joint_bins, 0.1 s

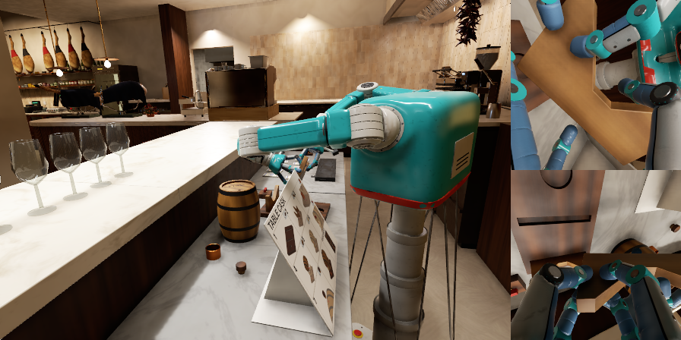R joints 94 38 -93 107 88 -37 13, 408 36 207, 8 54 -84, 21 81 55, 19, tips 0 -14 122, 14 0 122, 0 19 122, -18 0 122. L joints 74 40 -84 71 -29 92 -87, 380 109 202, -76 -51 -41, -9 -54 83, 64, tips 0 39 123, 96 0 109, 0 -39 123, -95 0 110. Torso joints 505. Base. Camera -328 997 555, 71 -65 -28, -68 -73 -4

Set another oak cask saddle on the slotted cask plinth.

128 128 128 128 128 128 128 9 128 128 128 128 128 128 128 128 128 128 128 128 129 127 129 122 128 133 127 129 128 128 128 128 128 128 128 128 128 128 128 128 128 128 128 128
